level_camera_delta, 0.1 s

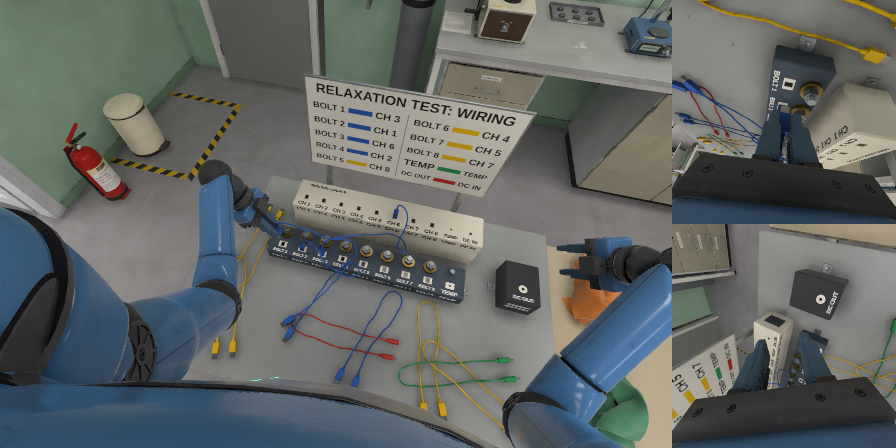R 495 627 307, -9 86 50, 9 50 -86, 40. L -173 774 476, 49 86 -12, 24 0 97, 15. Base. Head 16 58. Camera 1750, 0 84 54, 100 0 0

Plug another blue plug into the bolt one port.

R500500499 L502528501498503493485 B500500500
